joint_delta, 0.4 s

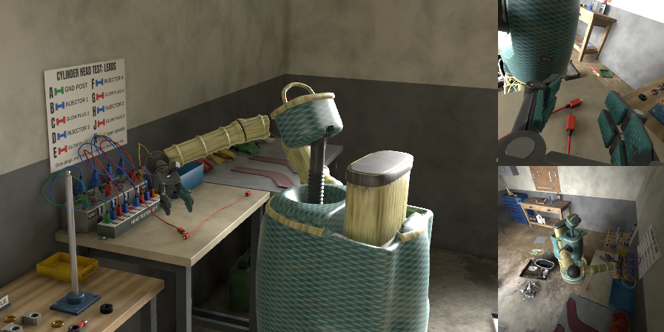R joints 124 35 56 103 3 -87 72, 551 -24 889, -80 47 -37, 50 87 1, 64. Torso joints 319. Base. Camera -654 1433 1561, 52 -81 -27, -84 -55 2

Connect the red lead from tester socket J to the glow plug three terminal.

R488498500500508498497500 T499 B500500500
